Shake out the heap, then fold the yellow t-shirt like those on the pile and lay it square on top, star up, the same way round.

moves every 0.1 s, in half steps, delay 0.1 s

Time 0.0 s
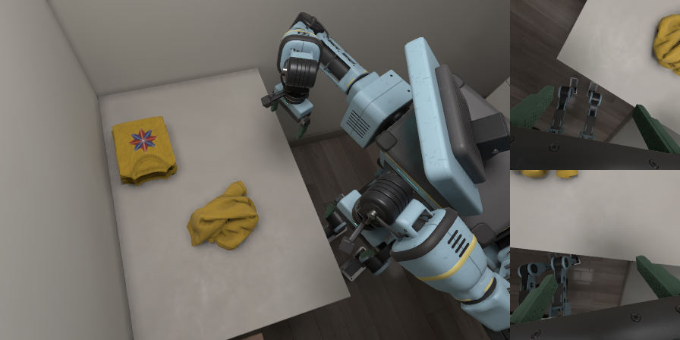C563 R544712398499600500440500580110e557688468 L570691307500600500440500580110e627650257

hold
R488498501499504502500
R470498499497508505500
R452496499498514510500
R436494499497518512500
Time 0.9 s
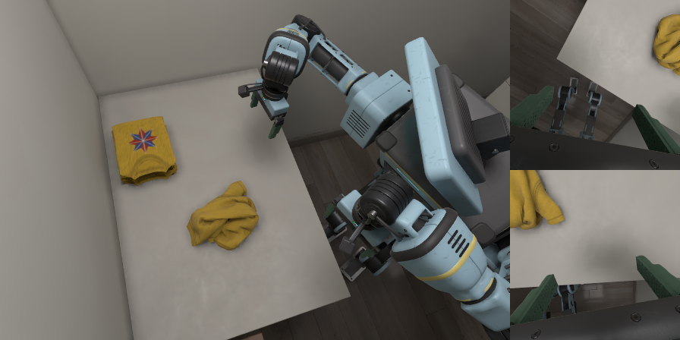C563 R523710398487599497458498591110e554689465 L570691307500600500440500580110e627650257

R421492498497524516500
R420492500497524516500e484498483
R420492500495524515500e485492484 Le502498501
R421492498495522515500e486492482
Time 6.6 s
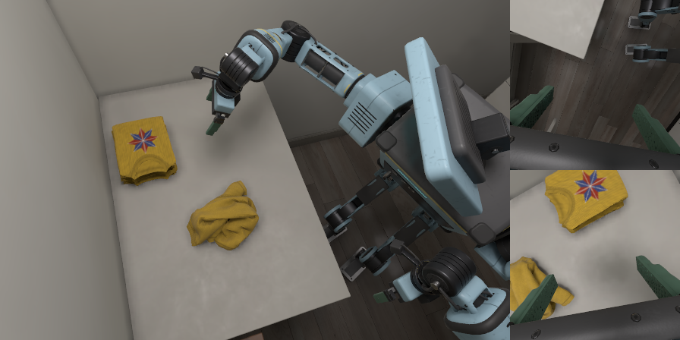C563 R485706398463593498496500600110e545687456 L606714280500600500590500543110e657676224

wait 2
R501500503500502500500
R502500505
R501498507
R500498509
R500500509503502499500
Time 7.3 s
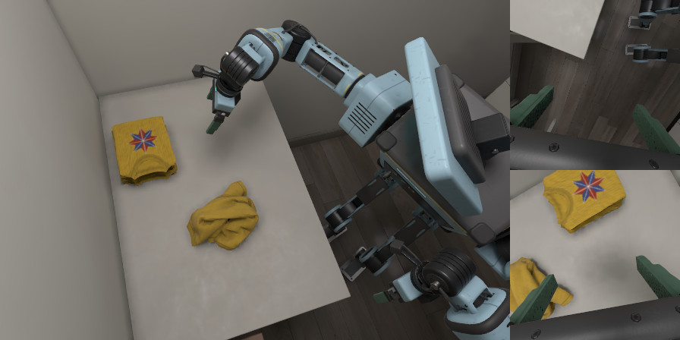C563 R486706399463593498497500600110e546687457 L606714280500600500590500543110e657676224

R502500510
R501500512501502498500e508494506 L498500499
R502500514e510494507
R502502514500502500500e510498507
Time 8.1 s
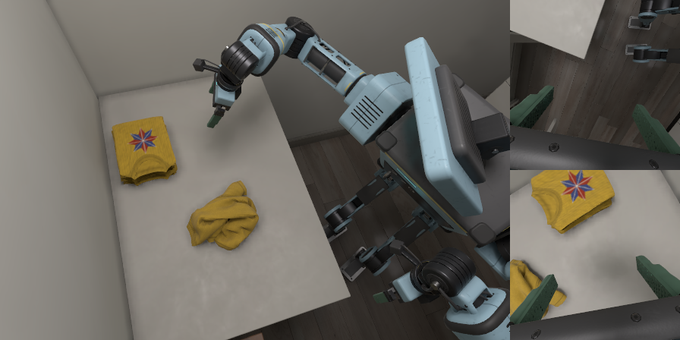C563 R487707405465594501500499600110e548686459 L606714280500600500590500543110e657676224

R505506518e509506509
R505506518499502497500e512506508
R507510517498504495500e510506507
R506510516498504495500e509506509
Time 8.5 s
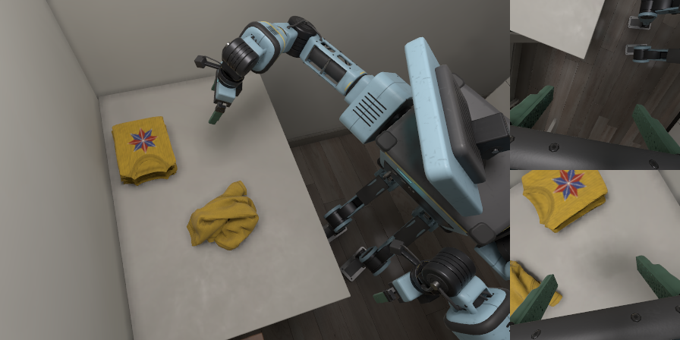C563 R488708409467594501503500600110e550687462 L606714280500600500590500543110e657676224

R506512516498502495500
R508516515498502495500
R508518511496502494500
R507518508495502496500
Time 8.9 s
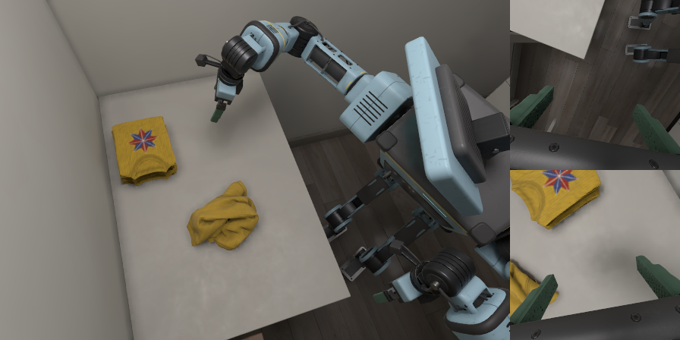C563 R490711412471596500505502600110e552689464 L606714280500600500590500543110e657676224

R508518506496500494500e509514509
R510520502494500493500e506512507
R510520498494500493500e506510507
R512522494494498493500e506508505
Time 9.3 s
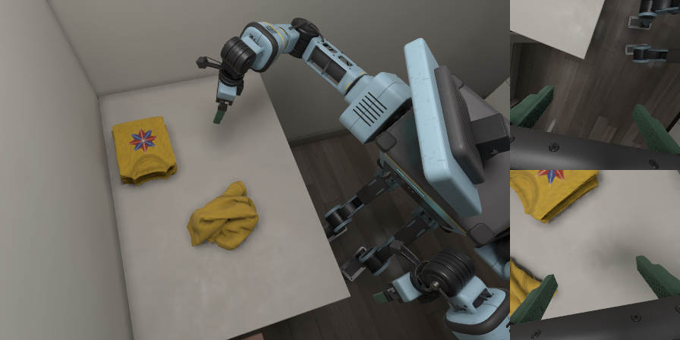C563 R491716413475597496505506600110e554692465 L606714280500600500590500543110e657677224

R511524492493496492500
R509524486493496492500
R509522482494496493500
R511520477494494493500
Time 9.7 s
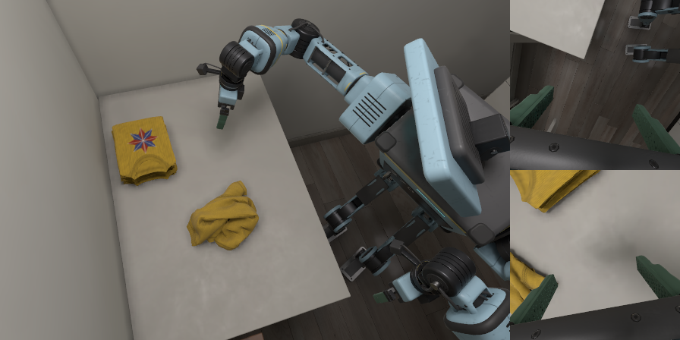C563 R494721410481598491503510599110e555693466 L606714280500600500590500543110e657677224

R511520472493492492500
R510520469494492493500e494496495
R509518467494492493500e492494494
R510516465494490493500e490490493
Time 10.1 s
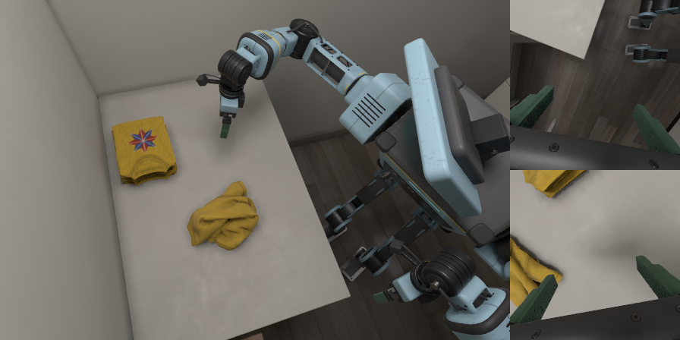C563 R496725404487598486498514599110e554692465 L606714280500600500590500543110e657676224

R509512462495488496500e489488490
R511510459495488496500e486486487
R512508457496488494500
R513506455495488496500
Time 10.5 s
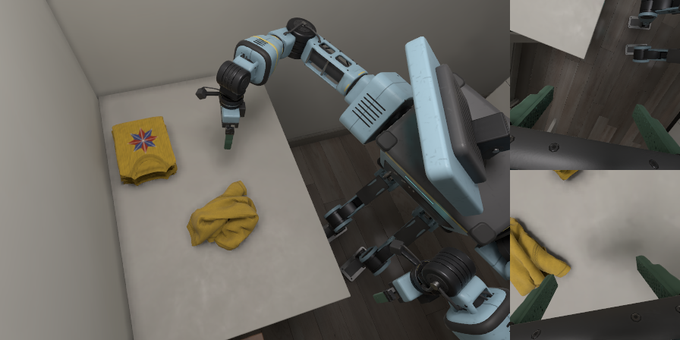C563 R498728395493598481490518598110e551690463 L606714280500600500590500543110e657676224

R512502457497488496500
R512500457499486497500
R510498456498486499500
R512496457500486500500
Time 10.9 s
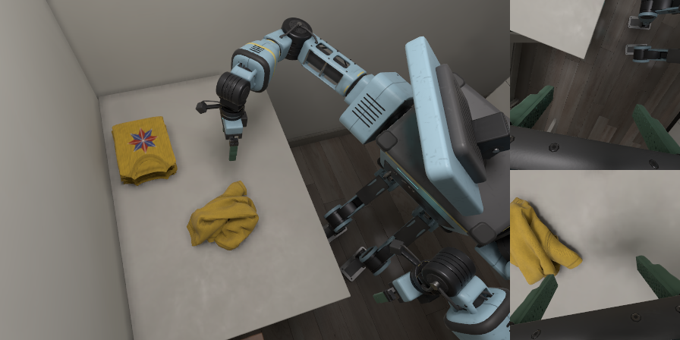C563 R501728385497598479481520596110e547687458 L606714280500600500590500543110e657676224

R513494459501486498500
R512492461503486499500
R511492463502488501500
R510490465502488501500
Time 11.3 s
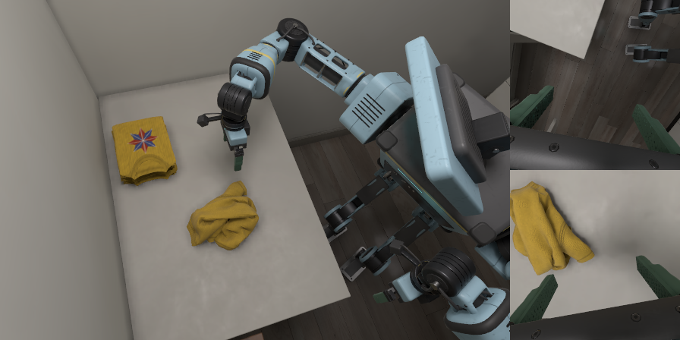C563 R503727376500598480471519594110e543683453 L606714280500600500590500543110e657676224

R510490469504488502500
R511488472505488503500
R510488474505490503500
R509488476503490504500
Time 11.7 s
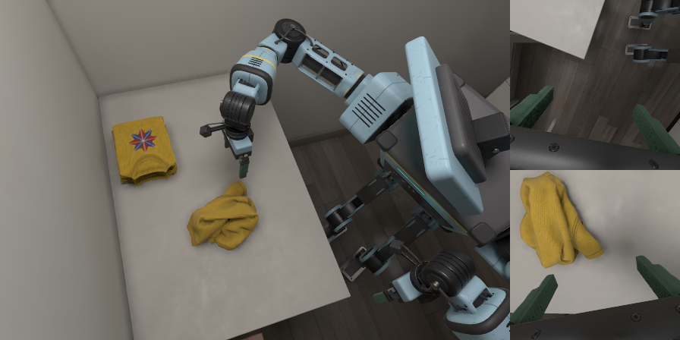C563 R506724370500599484462515591110e540679448 L606714280500600500590500543110e657676224

R508488479503490504500
R506488483505492503500
R505488485507494503500
R505490485505494504500 L500500500
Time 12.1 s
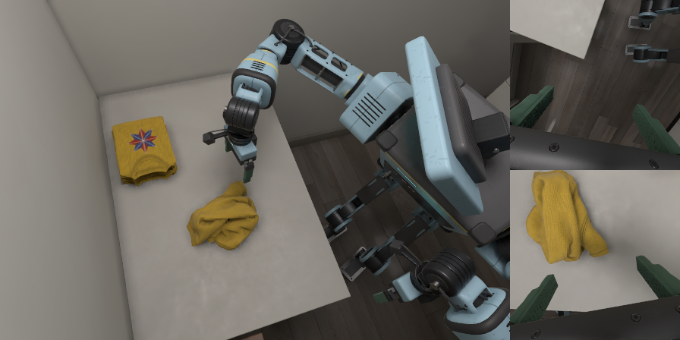C563 R507722365498599487456511589110e538676443 L606714280500600500590500543110e657676224

R506490487505494504500
R504490491505494503500
R503490493505496503500
R503492493504496502500
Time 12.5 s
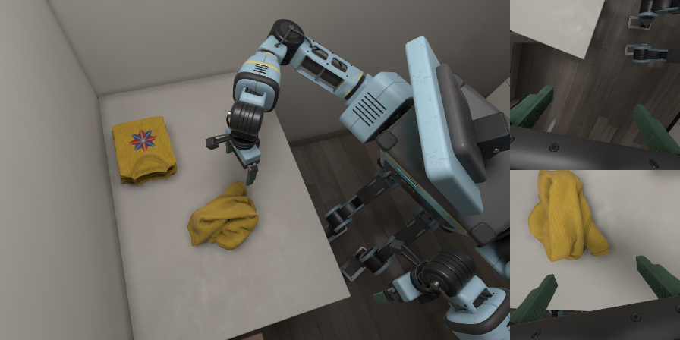C563 R509719363496600491451506587110e536674440 L606714280500600500590500543110e657676224

R503492495504496502500
R502492496503498504500
R502494496503498504500
R502496496504498502500
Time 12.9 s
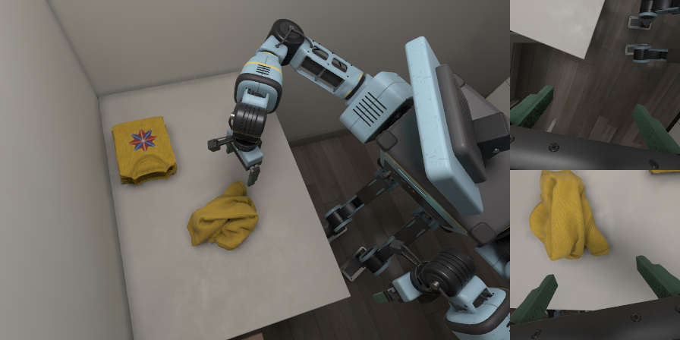C563 R509718362494600493450503586110e536672438 L606714280500600500590500543110e657676224

R501496498
R500498500502498501500
R500498500
hold
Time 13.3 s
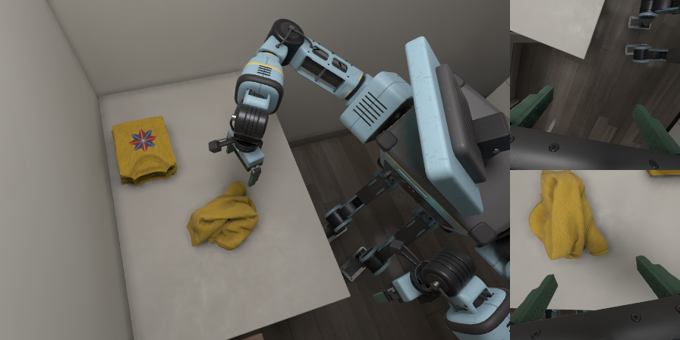C563 R509717361493600495448501586110e535671437 L606714280500600500590500543110e657676224

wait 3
R501500498
R502500496
R503500493
R502500490
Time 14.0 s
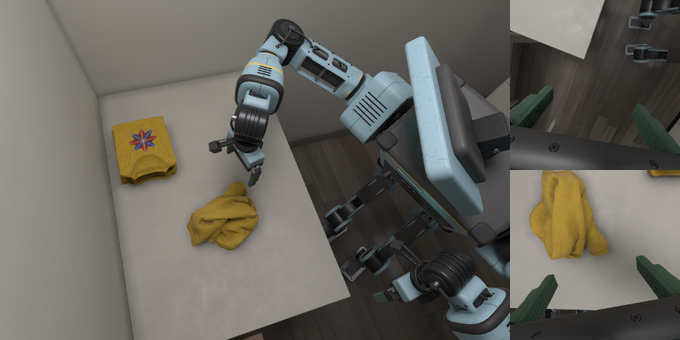C563 R509717361493600495448501586110e535671436 L606714280500600500590500543110e657676224

hold
hold
hold
B501500498
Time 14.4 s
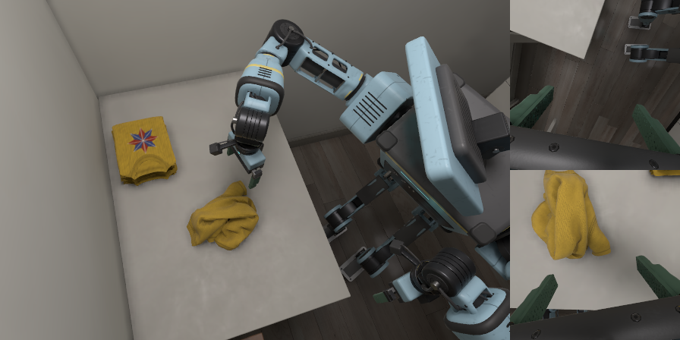C563 R510717360493600495448501586110e535670435 L606714280500600500590500543110e657676224

B506499488
R500500500 B514498472
B523496456
B529495444
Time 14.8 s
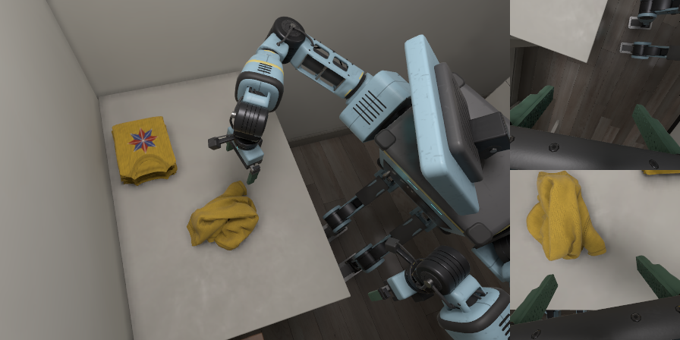C563 R508716365493600495452501588110e536670439 L601714281500600500592500539110e649676223

B532495437
R500500500 B533494435
B531494438
B527495448
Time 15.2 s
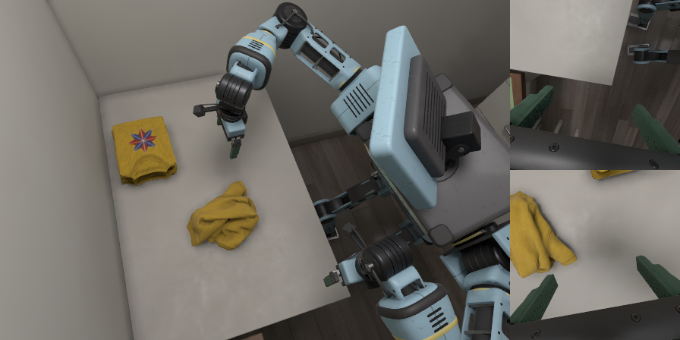C563 R498717387492600497469501595110e539670455 L573714287500600500598500521110e611676222

B520497461
B511499477
hold
hold
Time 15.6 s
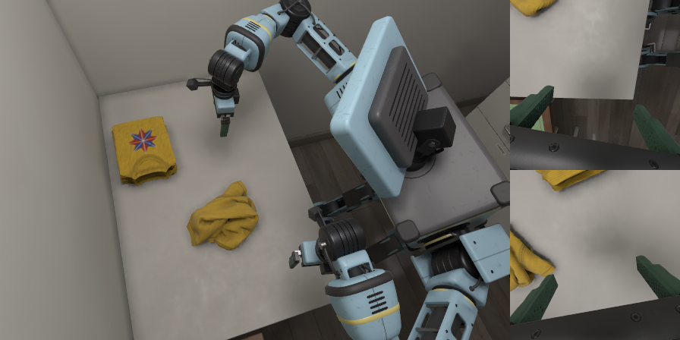C563 R493717403492600497481501598110e543670466 L555714295500600500600500509110e585676225

hold
hold
hold
hold
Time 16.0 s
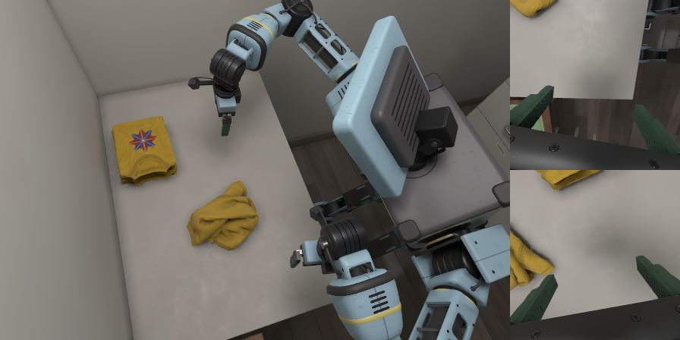C563 R494717403492600498481501598110e544670465 L556714295500600500600500509110e586676225

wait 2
R499500502
R500500504
R500498509502502501500
R498498513
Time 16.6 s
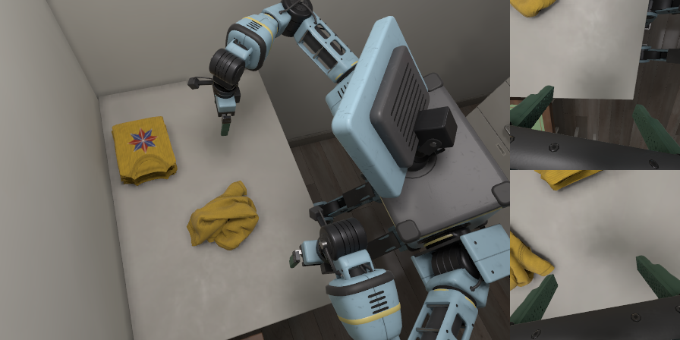C563 R494717404492600498481501598110e544670466 L556714295500600500600500509110e585676225

R499498515501504503500e510492507
R498496519501504503500e514490509
R499496521503504504500e514490509
R500498524503506504500e515494511
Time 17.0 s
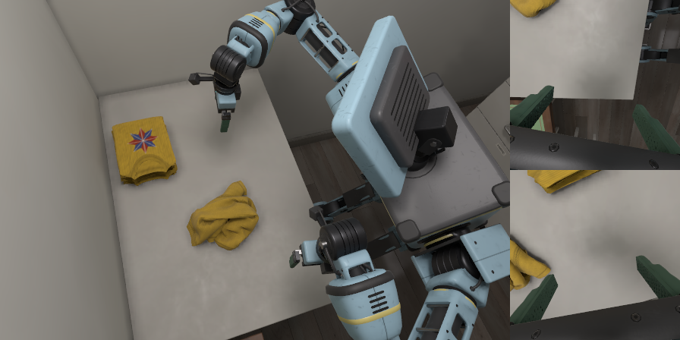C563 R494716407490600499483499599110e546669467 L556714295500600500600500509110e585676225

R500496529503506504500e517496515
R500496533503506504500e521496517
R502496534501506503500e520496514
R503498535501506503500e524494516
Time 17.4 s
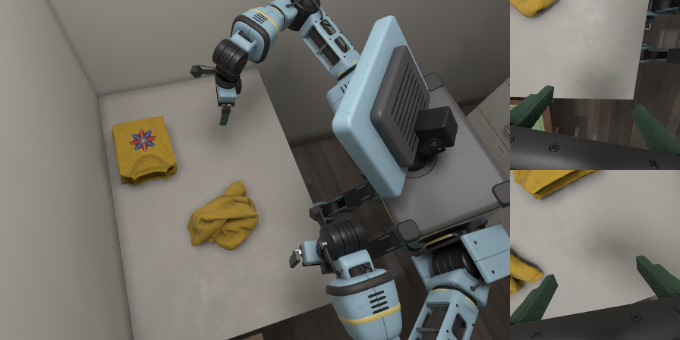C563 R494716413488599501488497599110e550668470 L556714295500600500600500509110e585676225

R504500537503508504500e525498518
R503500539501508503500e525500518
R505502540501508503500e526502519
R508504539501508503500e526506519
